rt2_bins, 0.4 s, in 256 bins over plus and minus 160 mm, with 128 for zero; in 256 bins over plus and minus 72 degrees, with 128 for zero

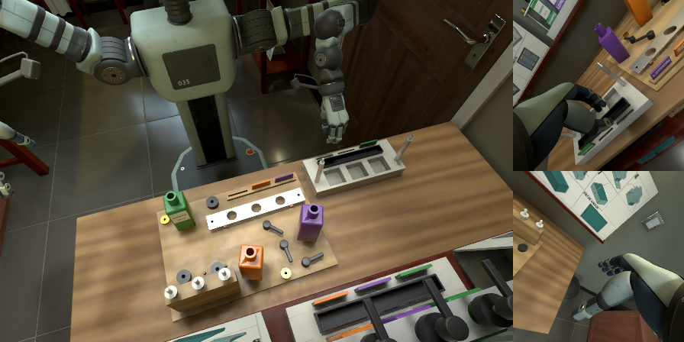R 475 -329 1138, 1 0 -100, 96 -29 0, 81, tips 13 -10 103, 18 89 104, 3 90 105, -11 90 102. L 405 313 901, 5 -2 -100, -100 -2 -5, 20, tips 13 -23 104, 19 -56 105, 6 -56 105, -8 -34 55. Base. Camera 852 -2 1536, -52 12 -84, 28 96 -3

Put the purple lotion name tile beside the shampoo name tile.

0 128 127 128 128 128 128 0 128 128 128 128 128 128 128 128 128 128 128 128 150 55 134 130 132 130 190 128 128 128 128 128 128 128 128 128 128 128 128 128 128 128
